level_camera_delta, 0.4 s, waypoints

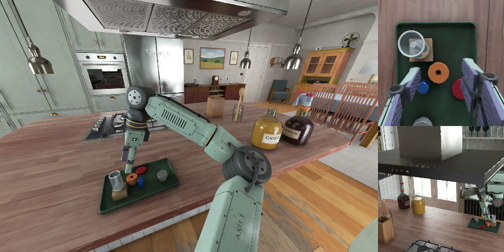R -222 315 364, -31 94 -12, -41 -2 91, 55. Base. Head -32 25. Camera 420, 0 42 91, 100 0 0

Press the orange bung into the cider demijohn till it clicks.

R501520499498500501500
